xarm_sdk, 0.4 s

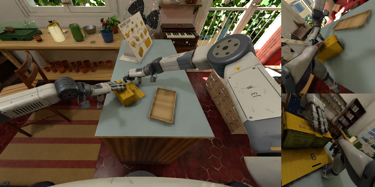R 632 64 863, 5 34 -94, 12 93 34, 36, tips 14 12 111, 15 81 113, 6 44 74, -10 40 66, -21 39 60. L 488 164 881, 13 -15 -98, -64 75 -20, 96, tips 17 31 114, 27 -144 97, 5 -155 100, -18 -149 93, -39 -126 82. Base. Head 0 49. Camera 127 0 1343, 66 0 -75, 0 -100 0
right.set_servo_cartesian([632.0, 63.9, 862.9, 160.0, 0.1, 172.4])
right.set_gripper_position(319)
right.move_thumb(13.6, 11.5, 111.2)
right.move_index(15.3, 81.5, 112.6)
right.move_middle(6.3, 43.7, 74.3)
right.move_ring(-9.7, 40.0, 66.0)
right.move_little(-21.4, 39.0, 59.6)
left.set_servo_cartesian([488.4, 164.1, 881.3, -168.6, 0.0, -139.5])
left.set_gripper_position(850)
left.move_thumb(17.2, 31.2, 114.0)
left.move_index(27.4, -143.6, 96.5)
left.move_middle(4.7, -155.2, 99.9)
left.move_ring(-18.2, -148.6, 93.0)
left.move_little(-39.0, -125.8, 81.9)
base.move(0.0, 0.0, 0.0)
head.move(0.1, 48.7)

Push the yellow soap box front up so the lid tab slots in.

right.set_servo_cartesian([626.7, 71.8, 883.6, 159.9, 0.0, 172.9])
right.set_gripper_position(320)
right.move_thumb(15.4, 11.9, 111.3)
right.move_index(15.1, 81.8, 112.5)
right.move_middle(6.3, 43.2, 73.7)
right.move_ring(-9.7, 40.1, 65.7)
right.move_little(-21.2, 39.0, 59.7)
left.set_servo_cartesian([487.0, 165.2, 877.1, -170.0, -0.2, -139.6])
left.set_gripper_position(849)
left.move_thumb(17.1, 30.5, 114.7)
left.move_index(26.6, -144.2, 95.6)
left.move_middle(4.9, -148.4, 107.6)
left.move_ring(-18.1, -144.5, 97.4)
left.move_little(-39.5, -126.6, 80.6)
